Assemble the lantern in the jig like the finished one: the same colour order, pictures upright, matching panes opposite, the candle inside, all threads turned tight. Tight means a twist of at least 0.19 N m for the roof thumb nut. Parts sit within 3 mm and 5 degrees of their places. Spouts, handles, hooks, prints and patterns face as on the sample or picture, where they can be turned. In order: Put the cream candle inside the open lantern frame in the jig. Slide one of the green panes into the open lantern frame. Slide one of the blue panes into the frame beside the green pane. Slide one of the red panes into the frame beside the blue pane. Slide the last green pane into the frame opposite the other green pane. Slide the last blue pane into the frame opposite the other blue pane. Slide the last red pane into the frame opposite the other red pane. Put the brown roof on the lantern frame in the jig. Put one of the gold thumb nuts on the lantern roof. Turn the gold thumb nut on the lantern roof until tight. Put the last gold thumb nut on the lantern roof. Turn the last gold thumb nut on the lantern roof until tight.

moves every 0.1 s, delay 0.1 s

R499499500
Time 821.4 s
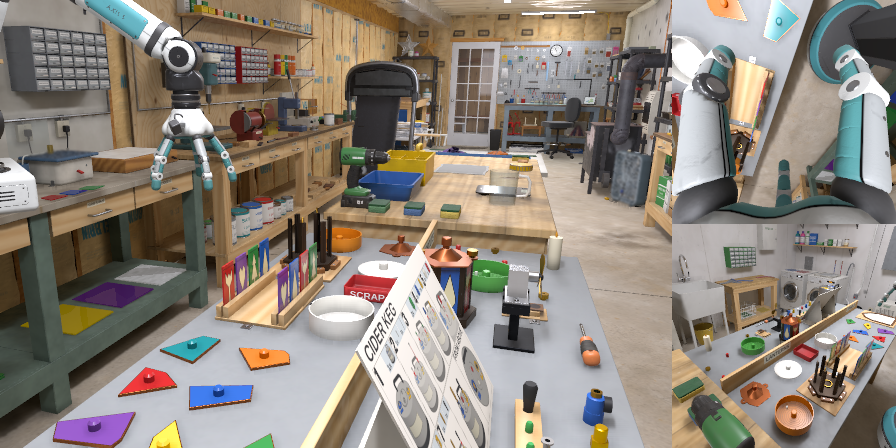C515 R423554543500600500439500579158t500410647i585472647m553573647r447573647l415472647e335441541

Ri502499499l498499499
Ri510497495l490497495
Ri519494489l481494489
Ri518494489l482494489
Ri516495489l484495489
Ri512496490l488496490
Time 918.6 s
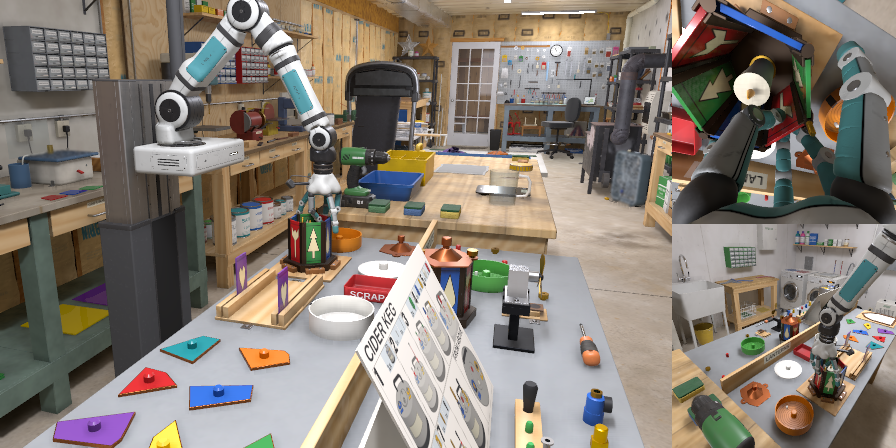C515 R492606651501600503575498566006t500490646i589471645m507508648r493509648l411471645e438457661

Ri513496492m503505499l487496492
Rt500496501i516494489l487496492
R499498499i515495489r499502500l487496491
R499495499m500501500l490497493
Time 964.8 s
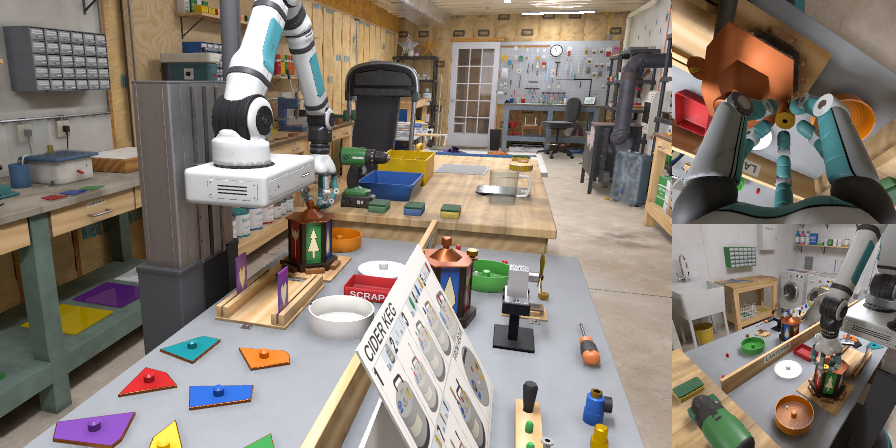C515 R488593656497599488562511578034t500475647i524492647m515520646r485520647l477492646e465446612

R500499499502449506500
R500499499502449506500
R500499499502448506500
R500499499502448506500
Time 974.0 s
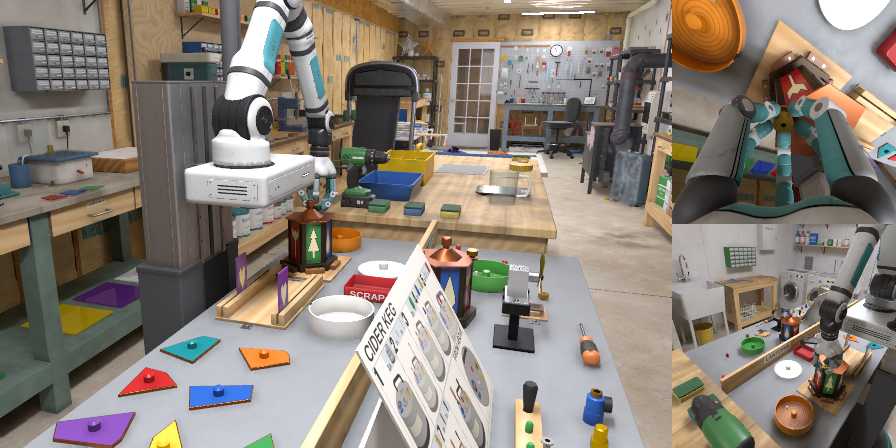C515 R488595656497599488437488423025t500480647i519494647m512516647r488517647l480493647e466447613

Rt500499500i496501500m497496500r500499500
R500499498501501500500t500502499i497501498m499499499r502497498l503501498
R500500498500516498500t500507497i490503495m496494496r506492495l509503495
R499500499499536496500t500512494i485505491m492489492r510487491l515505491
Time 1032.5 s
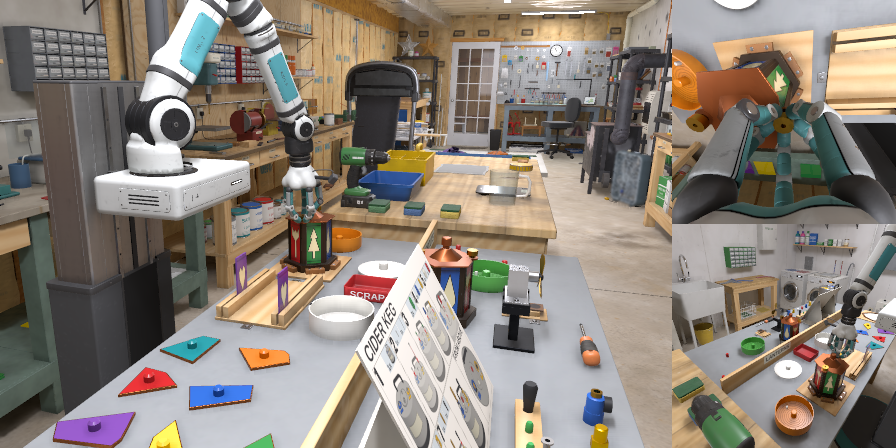C515 R478595626504599512403506478021t500482647i516495647m511515647r489515647l482494647e438447578

R499499499502541505500i489504494m491488493
R499499499502550506500t500511495i488504494m490488492l514505493
R499499499502552506500t500512494i486505492m489486491r510486491l515506491
R499499499502552506500t500513493i484505491m487485489r511484490l517506490
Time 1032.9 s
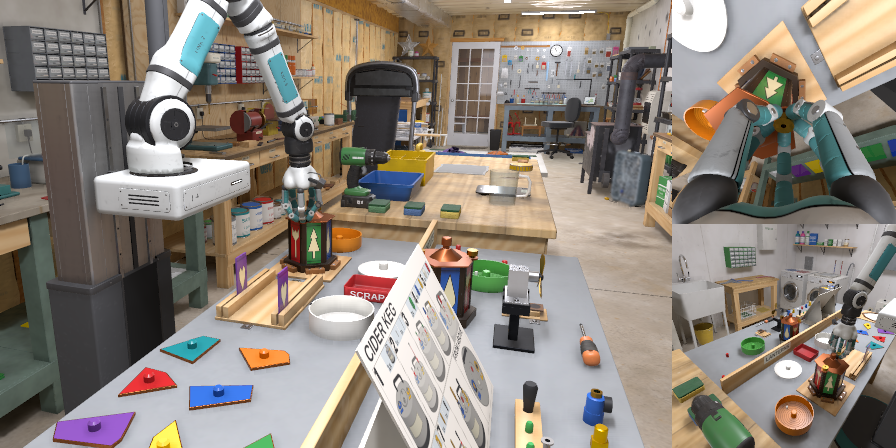C515 R478595626504599511407499538020t500483647i516495646m511515648r489515647l483494647e438447579

R499499499502552506500r511484489
R499499500502553506500m487484489l517506490
R500499500503553506500t500512494r511483489
R500499500503552506500
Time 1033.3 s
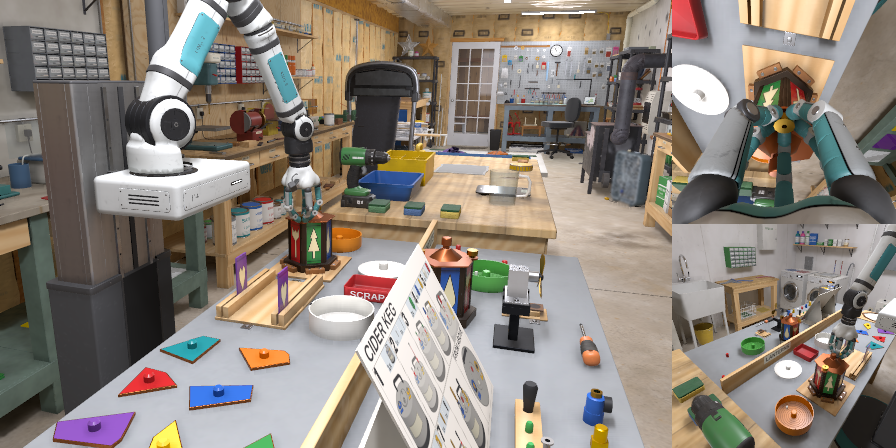C515 R478595626504599511463491592020t500484646i516496646m511515648r490515647l484495647e438447579

R500499500503552506500
R500499500503552506500i483504490m485483488l516506491
R500499500503553506500
R500499500503553507500
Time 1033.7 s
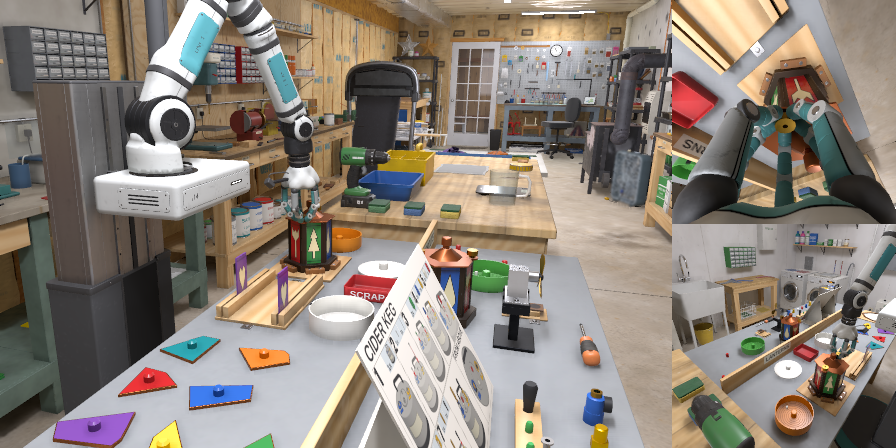C515 R478595626504599511540488591020t500484646i517495647m512516648r490516647l484495646e438447579

R500499500503552507500
R501499500502552506500
R501499500502552506500
R501499500503552505500i482506489m485484487l514506492
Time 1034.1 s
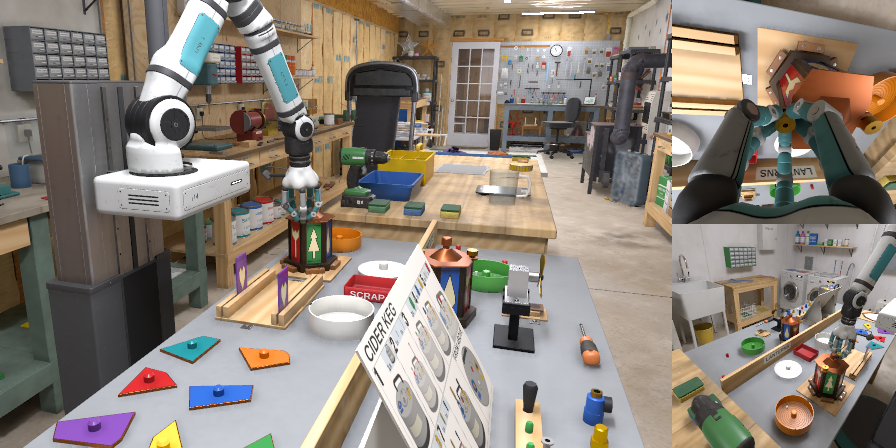C515 R478595626503599510593493535020t500483647i517495647m512515648r491515647l485495646e438448579

R501499499503553505500
R501499499503553506500
R501500499503552506500
R501500499503552505500r508484490
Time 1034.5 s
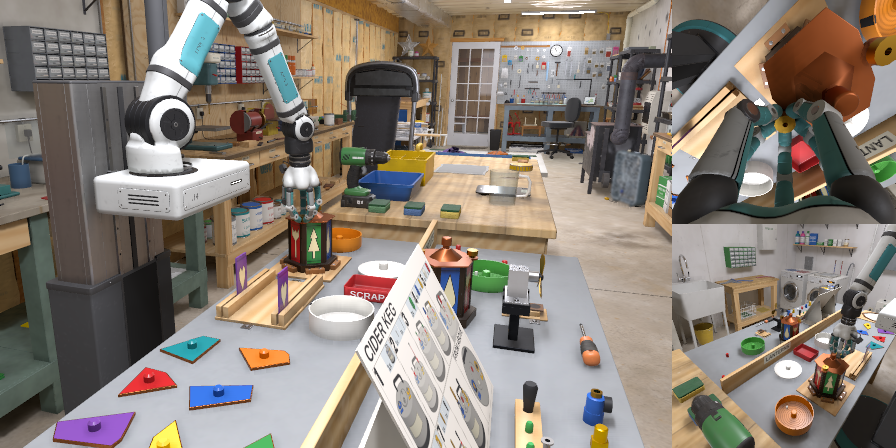C515 R478595626503599511586503449019t500483647i517494647m512515648r491515647l484494646e438448579

R500499499503552505500
R500499499503553506500
R501499499503553506500i482509488m484485487r507485491l514506492
R501499499502552505500m484486488r505484492l514504493
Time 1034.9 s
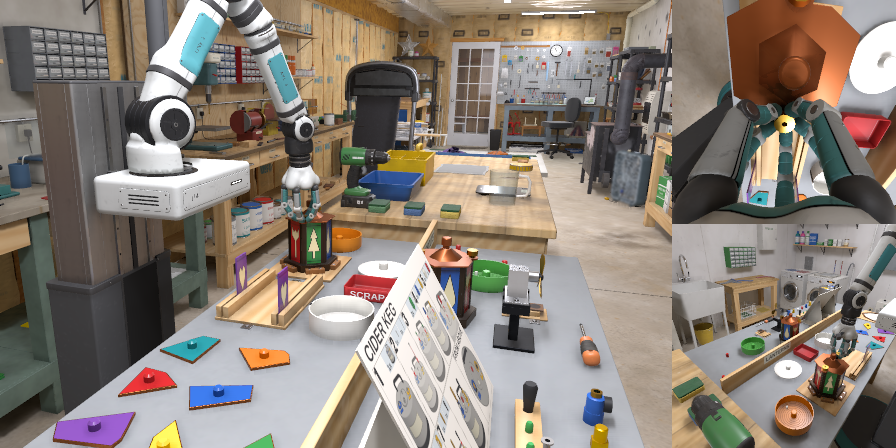C515 R478595626503599511533510406019t500482648i516491647m512513647r493516646l484497646e438448579

R500499499502552505500t501514492i485514489m484488489r502482492l516499492
R499499499503553506500t501514492i488517489m483490489r499480491l518494492
R499499498503550505500t501513493i489519490m481492490r496478492l519490492
R499499499501532503500t501513493i490520490m479493490r495477491l519488492
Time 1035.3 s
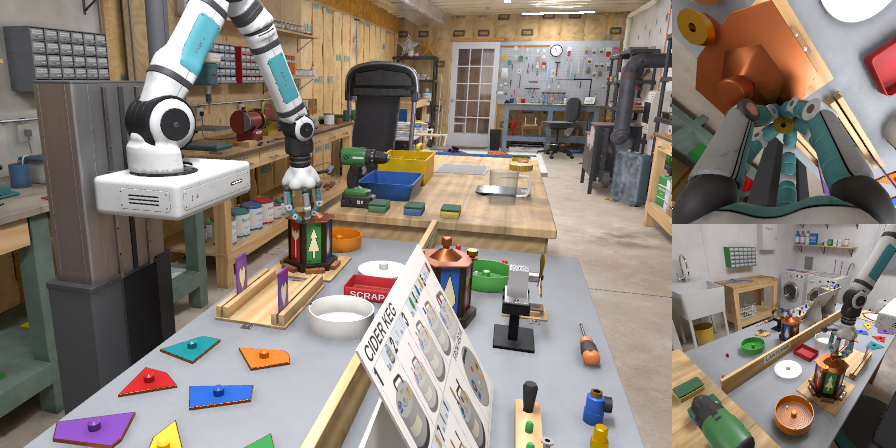C515 R478595627503599512457512411019t500483647i512488646m514509646r497518646l482502646e438448579

hold
Rt501514492m478495490r496477491l520487491
R500499498
Rt501511495i490513493m485493493r505487494l515494494
Rt500504498i497505498m495498498r501495498l505498498
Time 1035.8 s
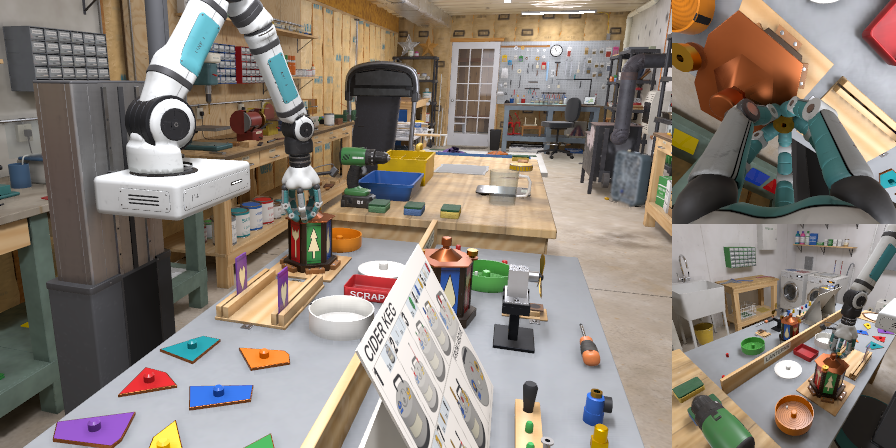C515 R478595627504599511442511419019t500482647i513487646m515509646r491515647l482502646e438448579

Rt500499500i501500500m501500500r500501500l499500500
Rm500501500
Rt500499500i501501500r499500500l499499500
Ri501501500m500502500r499500500l500498500
Rt500498499i503500499m501503499r498502499l498497499
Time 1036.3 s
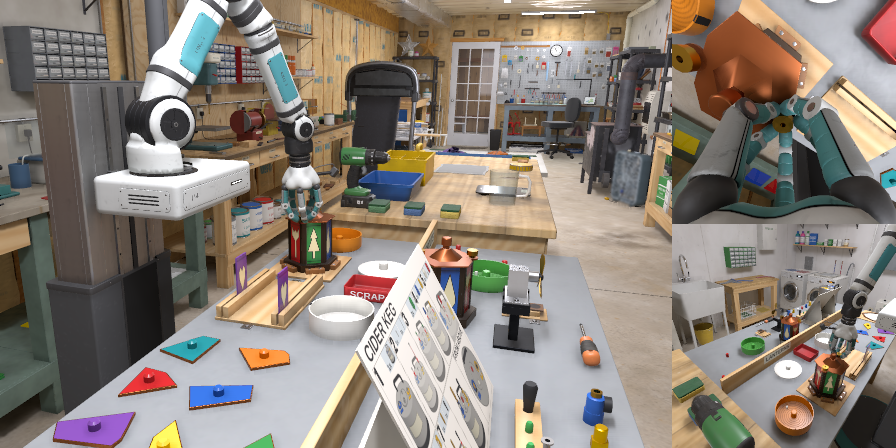C515 R478595626504599511441511420023t500480648i514486646m516510647r490517647l480502646e438448579

Rt500494499i508501500m502507500r495505499l494494500
Rt500491498i511502500m502510500r493507499l491492500
Rt500494500i509503501m500509501r495504501l493491501
Rt500498500i505503501r497502501l498494501
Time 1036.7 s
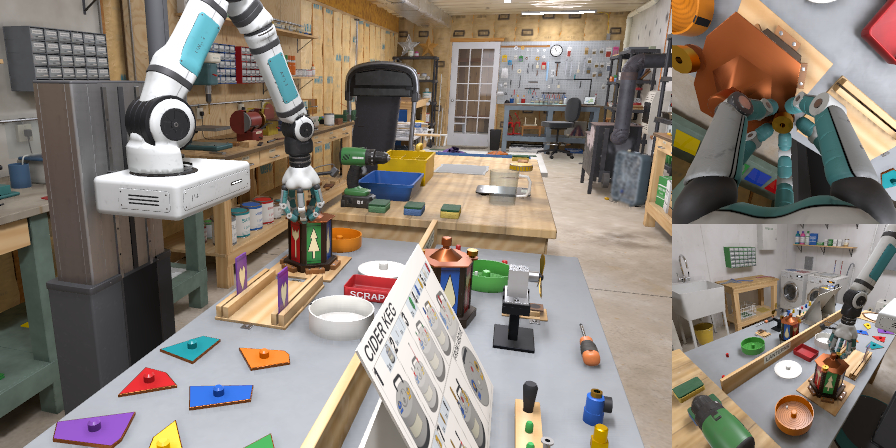C515 R478595626504599511441511420037t500472646i524489646m517519646r485522646l473495646e438448579

hold
R499498499i502501500m500502500
R499493499i501501500
R499486499t500499500i502501500m501502500r499501500l499500500
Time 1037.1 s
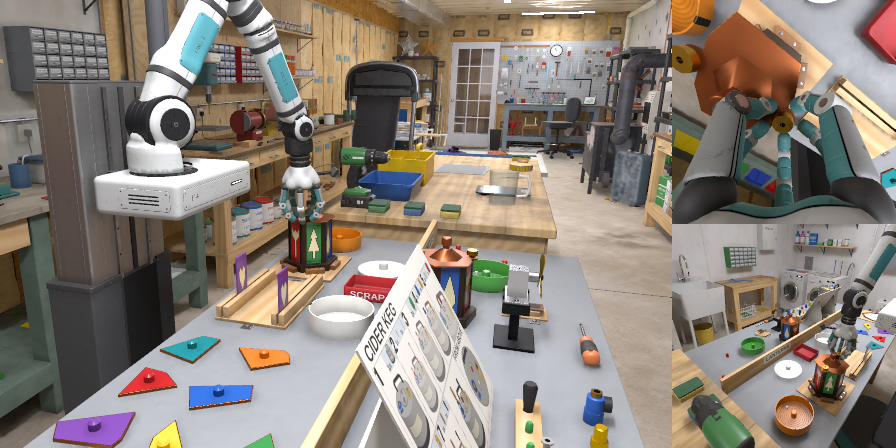C515 R478595626504599511441511420039t500472647i526491647m516521647r484522647l473492647e438447578

R499477499499495500500t500498500i502500500m501502500r499502500l498499500
R498471498497489500500t500499500i501500500r499501500l499500500
R496468496496486500500t500497500i503499500m502503500r498503500l497499500
R493469493496484500500t500499500i501500500m500501500r499501500l499500500
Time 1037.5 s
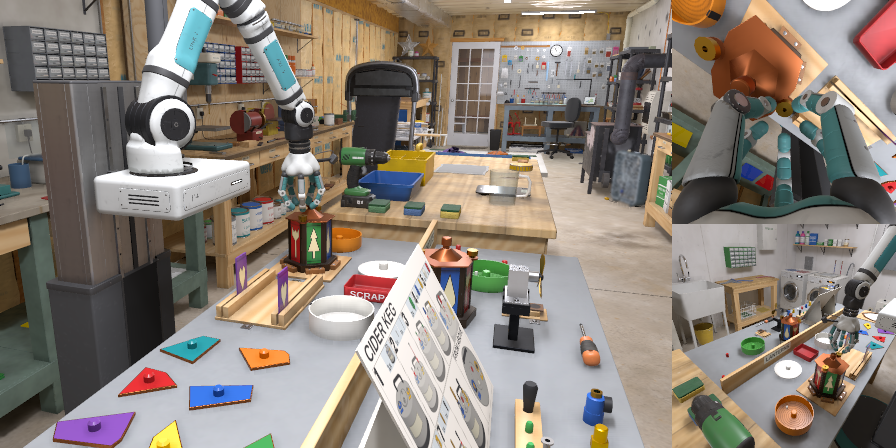C515 R478583625503600508452509413043t500471647i528491647m518524647r483524647l472491647e431443572

R491470490496483500500t500496500i504499500m502504500r498503500l496498500
R490471489496483501500t500499500i501500500m500501500r500501500l499499500
R490473489496484501500t500496500i504499500m502503500r498503500l496499500
R490476489496486501500t500499500i501499500m501501500r499501500l499500500
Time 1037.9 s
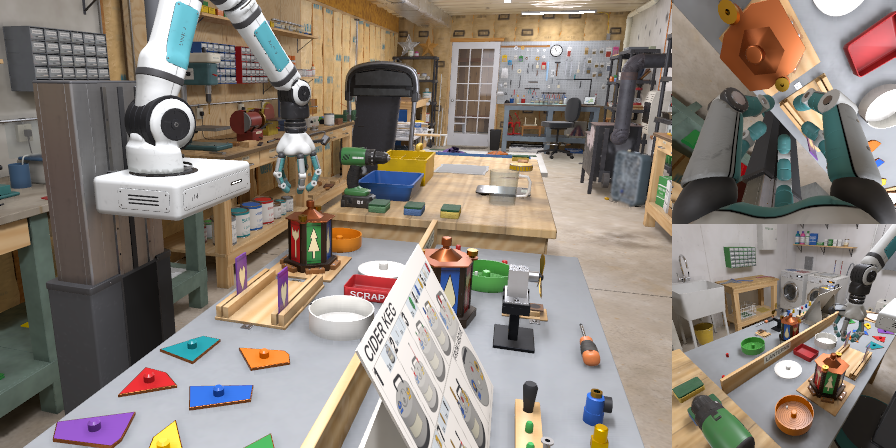C515 R474570621501600503476503403048t500468647i530490647m519526647r481526647l469490647e423439563

R493483492497490501500t500497500i504499500m502503500r498503500l497499500
R496491496498494500500
R499497498i502499500
hold
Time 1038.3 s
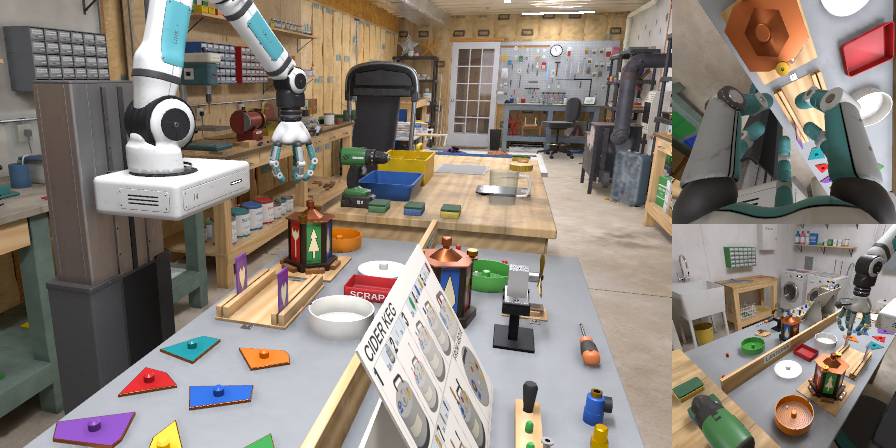C515 R472566619501600500486500401054t500465647i533489647m520528647r480528647l467489647e420438560

hold
R499499499
hold
hold
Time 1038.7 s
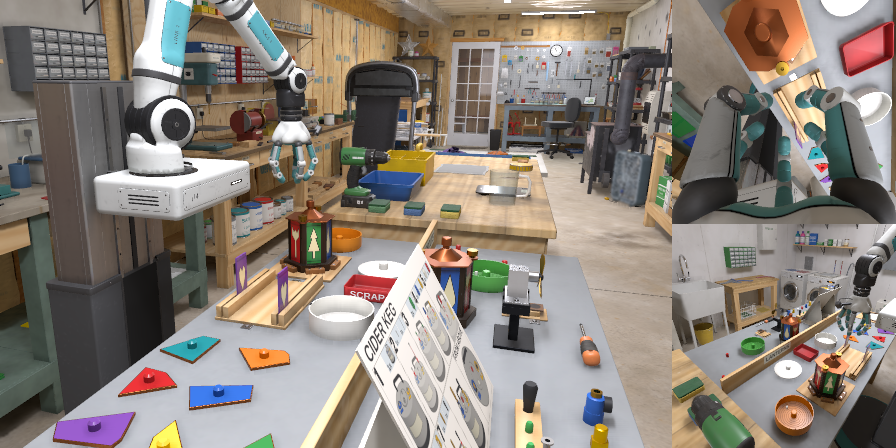C515 R472565619500600500486500401055t500465647i533489647m521529647r479529647l467489647e419438560

hold
hold
hold
hold
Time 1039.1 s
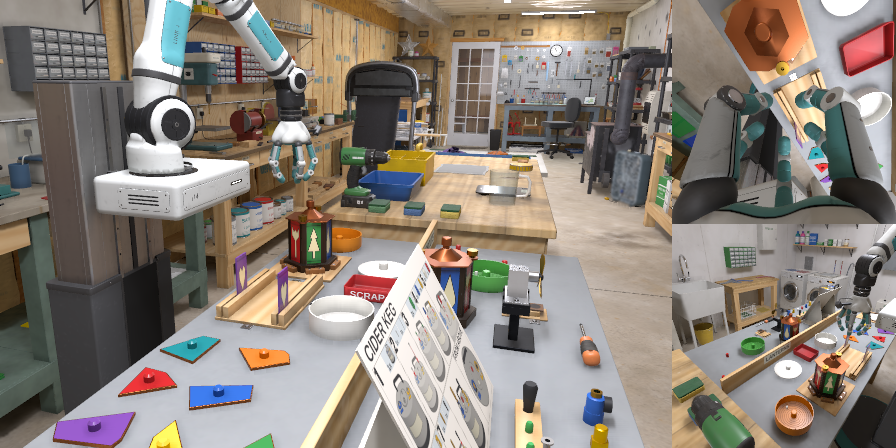C515 R472565619500600500486500401055t500465647i533489647m521529647r479529647l467489647e419438560

done
